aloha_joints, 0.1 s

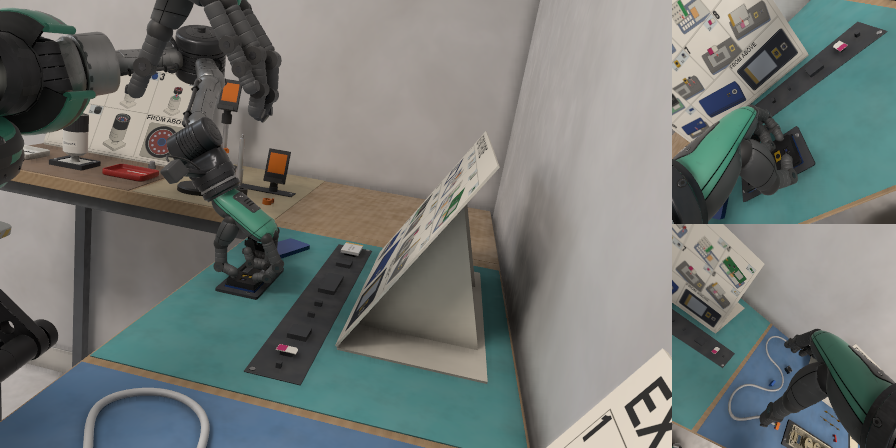R joints 117 55 -66 112 -98 100 -127, 480 -189 307, 0 0 -100, 100 0 0, 96, tips 15 -12 123, 21 106 124, 4 106 125, -13 107 122, -28 104 102. L joints 120 50 -122 129 51 -63 88, 466 114 12, 0 0 -100, -100 8 0, 12, tips 17 -28 107, 18 -66 107, 7 -44 74, -9 -40 66, -21 -39 59. Torso joints 207. Base. Camera 666 -713 359, -9 96 -27, 98 13 14
[2.102, 0.871, -2.125, 2.258, 0.884, -1.092, 1.539, 0.12, 0.017, -0.028, 0.107, 0.018, -0.066, 0.107, 0.007, -0.044, 0.074, -0.009, -0.040, 0.066, -0.021, -0.039, 0.059, 2.036, 0.964, -1.160, 1.948, -1.712, 1.752, -2.211, 1.00, 0.015, -0.012, 0.123, 0.021, 0.106, 0.124, 0.004, 0.106, 0.125, -0.013, 0.107, 0.122, -0.028, 0.104, 0.102, 0.207, 0.000, 0.000, 0.000]

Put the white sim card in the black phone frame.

[2.106, 0.869, -2.120, 2.257, 0.894, -1.095, 1.535, 0.12, 0.017, -0.028, 0.106, 0.018, -0.066, 0.107, 0.007, -0.044, 0.073, -0.009, -0.040, 0.066, -0.021, -0.040, 0.059, 2.036, 0.964, -1.160, 1.948, -1.712, 1.752, -2.212, 1.00, 0.015, -0.012, 0.123, 0.021, 0.106, 0.124, 0.004, 0.106, 0.125, -0.013, 0.107, 0.122, -0.028, 0.104, 0.102, 0.207, 0.000, 0.000, 0.000]
